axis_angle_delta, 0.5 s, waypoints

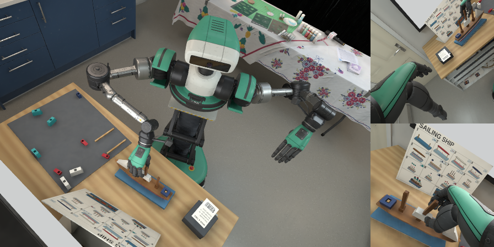R 504 -125 168, 6 18 -98, 97 -25 1, 26, tips 15 26 124, 21 67 125, 4 67 125, -12 68 122, -27 70 109. L 297 412 364, 0 0 -100, -87 49 1, 96, tips 15 12 123, 21 -106 124, 4 -106 125, -13 -107 122, -28 -104 102. Base. Camera 894 -8 1146, -59 -1 -81, -25 95 17

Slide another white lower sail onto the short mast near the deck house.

right position: 0.0 0.0 7.9; rotation: -0.68 0.73 0.03 0.1; gripper: 2.5; thumb: 0.0 0.0 0.0; index: 0.0 0.0 0.0; middle: 0.0 0.0 0.0; ring: 0.0 0.0 0.0; little: 0.0 -0.1 0.0
left position: 0.0 0.0 0.0
base: 0.0 0.0 0.0
